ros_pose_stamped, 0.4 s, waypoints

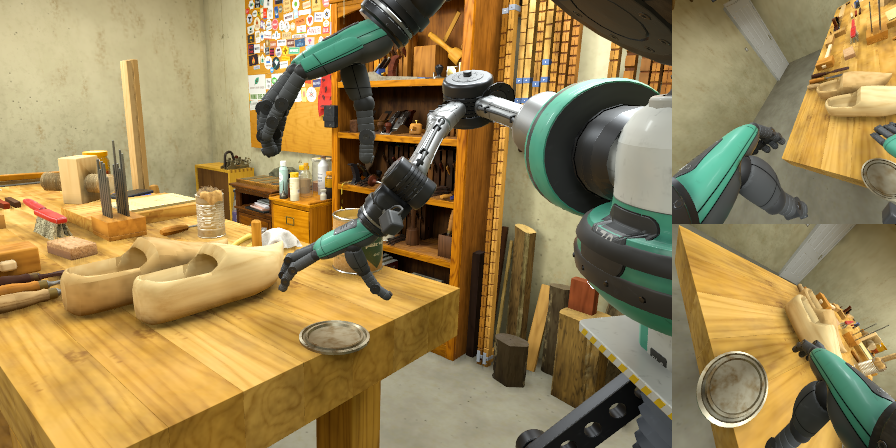R 418 -236 44, 3 -13 -99, 99 -15 5, 96, tips 15 -37 106, 21 130 107, 4 130 108, -13 131 105, -31 125 83. L 432 -35 303, 9 -5 -99, -100 4 -9, 88, tips 15 5 124, 21 -98 126, 4 -99 125, -12 -99 122, -28 -99 105. Camera 412 526 355, 0 -97 -24, -100 0 0
right_pose: {position: {x: 0.4181, y: -0.2362, z: 0.0435}, orientation: {x: 0.758, y: 0.650, z: -0.030, w: 0.057}}
right_gripper: {position: 0.0960}
right_thumb: {thumb_x: 0.0153, thumb_y: -0.0366, thumb_z: 0.1059}
right_index: {index_x: 0.0215, index_y: 0.1297, index_z: 0.1072}
right_middle: {middle_x: 0.0039, middle_y: 0.1303, middle_z: 0.1081}
right_ring: {ring_x: -0.0126, ring_y: 0.1306, ring_z: 0.1046}
right_little: {little_x: -0.0307, little_y: 0.1249, little_z: 0.0834}
left_pose: {position: {x: 0.4315, y: -0.0353, z: 0.3026}, orientation: {x: -0.690, y: 0.722, z: -0.048, w: 0.014}}
left_gripper: {position: 0.0879}
left_thumb: {thumb_x: 0.0153, thumb_y: 0.0047, thumb_z: 0.1244}
left_index: {index_x: 0.0210, index_y: -0.0976, index_z: 0.1256}
left_middle: {middle_x: 0.0040, middle_y: -0.0988, middle_z: 0.1253}
left_ring: {ring_x: -0.0125, ring_y: -0.0991, ring_z: 0.1216}
left_little: {little_x: -0.0281, little_y: -0.0991, little_z: 0.1049}

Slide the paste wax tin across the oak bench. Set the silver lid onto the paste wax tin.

right_pose: {position: {x: 0.4377, y: -0.2988, z: 0.1115}, orientation: {x: 0.803, y: 0.590, z: 0.073, w: 0.036}}
right_thumb: {thumb_x: 0.0152, thumb_y: -0.0366, thumb_z: 0.1058}
right_index: {index_x: 0.0214, index_y: 0.1295, index_z: 0.1075}
right_middle: {middle_x: 0.0039, middle_y: 0.1303, middle_z: 0.1080}
right_ring: {ring_x: -0.0125, ring_y: 0.1303, ring_z: 0.1049}
right_little: {little_x: -0.0302, little_y: 0.1246, little_z: 0.0838}
left_pose: {position: {x: 0.4287, y: -0.0512, z: 0.2516}, orientation: {x: -0.631, y: 0.755, z: -0.172, w: 0.044}}
left_gripper: {position: 0.0513}
left_thumb: {thumb_x: 0.0153, thumb_y: -0.0165, thumb_z: 0.1242}
left_index: {index_x: 0.0210, index_y: -0.0781, index_z: 0.1253}
left_middle: {middle_x: 0.0041, middle_y: -0.0793, middle_z: 0.1253}
left_ring: {ring_x: -0.0124, ring_y: -0.0795, ring_z: 0.1216}
left_little: {little_x: -0.0271, little_y: -0.0841, little_z: 0.1094}
